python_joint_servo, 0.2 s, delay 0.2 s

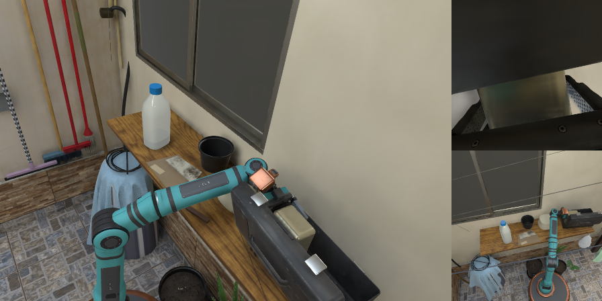R joints 65 0 77 -76 82 74, 124 -642 1365, -79 -58 -19, 59 -81 0, 110. Camera -569 -416 2133, 80 2 -60, 11 -99 11
arm.servo_j([1.133, -0.007, 1.335, -1.334, 1.428, 1.298])
arm.gripper.move(0.110)

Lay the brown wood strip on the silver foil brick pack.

arm.servo_j([1.099, -0.004, 1.297, -1.340, 1.469, 1.271])
